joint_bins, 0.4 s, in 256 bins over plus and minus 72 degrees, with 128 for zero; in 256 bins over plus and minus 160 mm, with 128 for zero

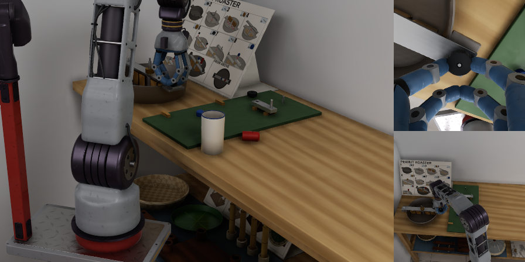R joints 2 10 103 0 70 100, 777 -13 84, -6 1 -100, -21 -98 1, 22, tips 18 -18 146, 18 20 146, -18 5 141, -18 -4 141. Torso joints 173. Camera -901 -531 656, 89 23 -38, 26 -97 2

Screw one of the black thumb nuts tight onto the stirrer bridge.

128 128 128 129 128 136 14 128 128 128 128 128 128 128 128 128 128 128 128 128
